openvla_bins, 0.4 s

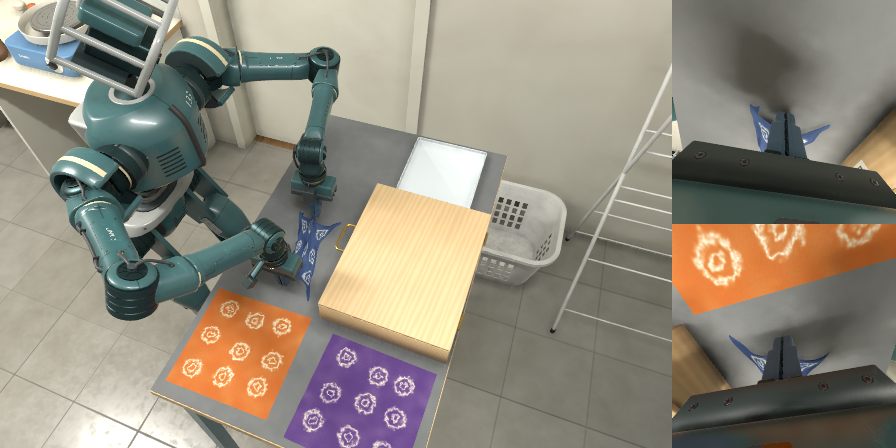R -129 137 1249, 8 54 84, -92 -28 27, 2. L -55 -35 1376, 2 66 75, 96 21 -21, 2. Base. Camera 1091, -5 -61 -79

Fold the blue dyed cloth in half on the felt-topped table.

118 109 108 128 128 128 0 120 109 109 128 128 128 7 128 128 128
